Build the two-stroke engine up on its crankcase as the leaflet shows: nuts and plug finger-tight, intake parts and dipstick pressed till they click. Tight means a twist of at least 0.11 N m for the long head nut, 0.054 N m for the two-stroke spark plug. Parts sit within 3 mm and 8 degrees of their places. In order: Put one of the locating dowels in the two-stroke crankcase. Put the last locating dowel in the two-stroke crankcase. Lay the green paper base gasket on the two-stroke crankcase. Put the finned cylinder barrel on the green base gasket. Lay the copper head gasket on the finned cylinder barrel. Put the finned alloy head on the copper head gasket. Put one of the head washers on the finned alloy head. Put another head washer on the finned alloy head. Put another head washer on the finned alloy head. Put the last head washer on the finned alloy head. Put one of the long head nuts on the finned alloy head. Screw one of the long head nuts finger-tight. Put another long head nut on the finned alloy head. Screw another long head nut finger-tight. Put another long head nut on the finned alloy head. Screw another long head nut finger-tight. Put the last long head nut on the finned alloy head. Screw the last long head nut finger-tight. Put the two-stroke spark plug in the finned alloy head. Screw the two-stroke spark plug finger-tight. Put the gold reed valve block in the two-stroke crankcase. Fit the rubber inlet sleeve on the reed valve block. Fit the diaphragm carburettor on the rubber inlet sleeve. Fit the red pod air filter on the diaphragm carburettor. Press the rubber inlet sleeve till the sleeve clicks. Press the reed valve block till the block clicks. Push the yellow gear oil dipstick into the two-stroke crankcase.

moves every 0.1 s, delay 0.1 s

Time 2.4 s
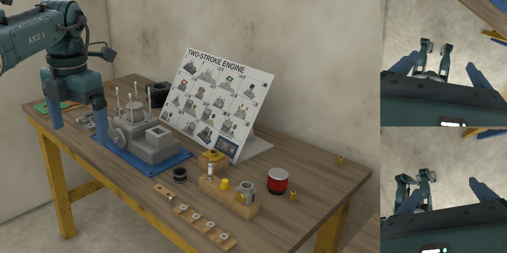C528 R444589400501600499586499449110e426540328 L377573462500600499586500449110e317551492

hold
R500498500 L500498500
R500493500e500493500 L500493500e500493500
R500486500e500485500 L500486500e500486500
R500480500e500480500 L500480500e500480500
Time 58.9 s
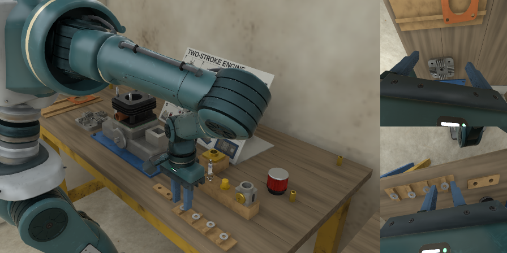C528 R492653425499600500431499573031e513557365 L384633584502600496586500551106e323551552

L485532546503482502500e520509515
L489533540503485502500e523509515
L494531533502488501500
L497526520501493501500
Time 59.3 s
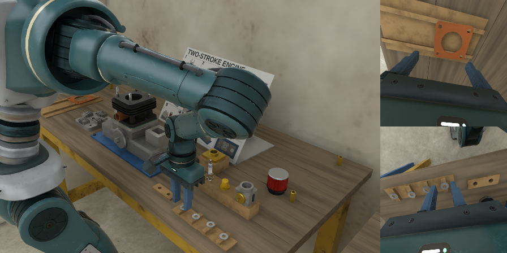C528 R492653425499600500431500573031e513557365 L377647602500600499571500570106e332556558

L500517509501497500500
L501509503
L501503500
hold
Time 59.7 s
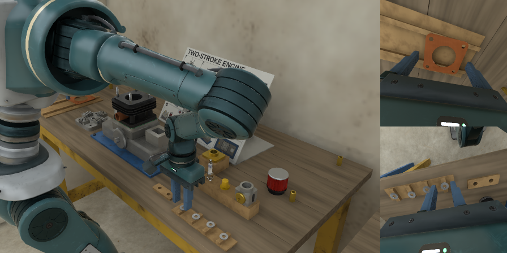C528 R492653425499600500431499573031e513557365 L376654606500600500568500574106e335558560

hold
hold
L500506501500500501500
L500512501
L500511500500500501500
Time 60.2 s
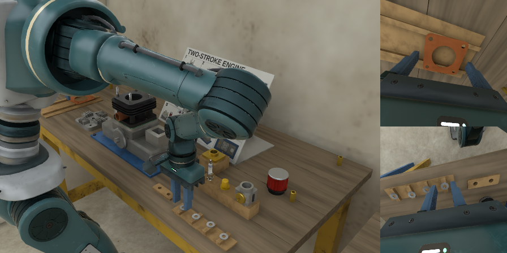C528 R492653425499600500431499573031e513557365 L376655607499600500568500574106e336559560

L500505500
hold
L500501500
L500501500500500500460
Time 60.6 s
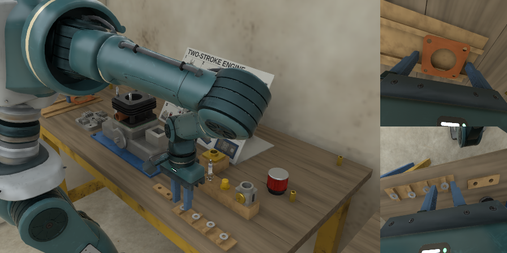C528 R492653425499600500431499573031e513557365 L376657607499600500568501574106e337559560

L500500500500500500460
L500500500500500500460
L500500500500500500460
L500500500500500500490
